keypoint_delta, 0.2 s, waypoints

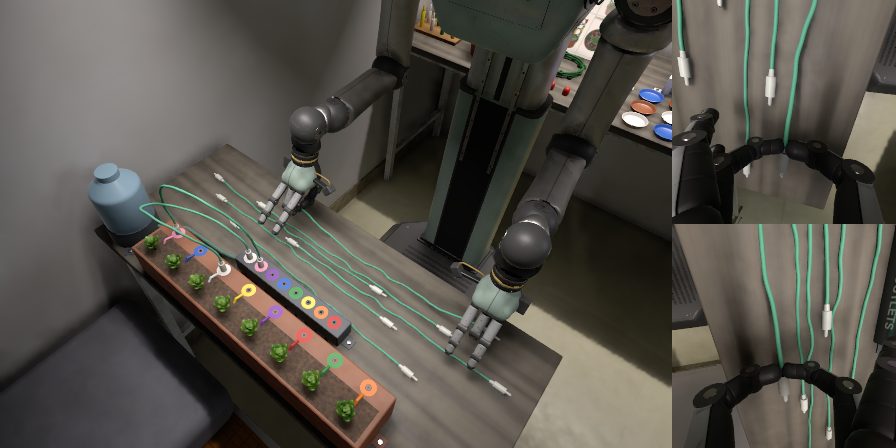R -87 816 731, -12 98 -14, -65 -18 -74, 0, tips 0 -11 129, 23 104 128, 0 5 131, -23 103 128. L 283 815 415, -12 98 -15, 62 19 76, 0, tips 0 11 128, 23 -79 145, 0 -7 131, -23 -78 145. Base. Camera 855, 0 76 64, 100 0 0

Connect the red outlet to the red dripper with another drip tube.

R511473504481496481480491484t500510494i500500500m500484489r500500500 L505477513481494473484489473t500491496i500500500m500516489r500500500 B500500500
